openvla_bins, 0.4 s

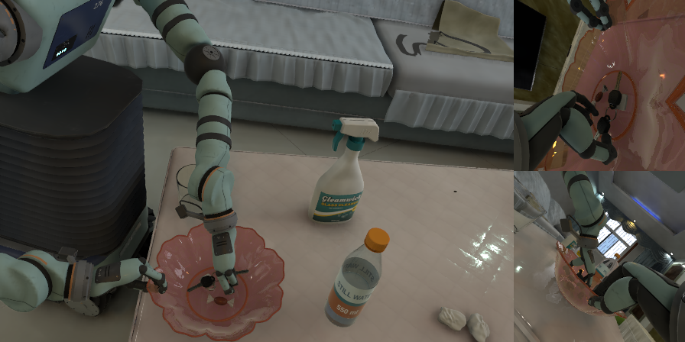R -178 206 682, 54 55 64, 82 -51 -26, 0, tips 12 32 104, 16 42 105, 3 44 105. L -52 218 769, 20 71 68, -13 -66 74, 22, tips 13 -14 90, 14 -62 91, 5 -36 59. Camera 1127, 11 -75 -65

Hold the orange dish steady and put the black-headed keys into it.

128 128 128 128 128 128 0 128 128 128 128 128 128 128 128 128 129 117 122 128 128 128 79 129 129 128 128 128 128 128 128 129
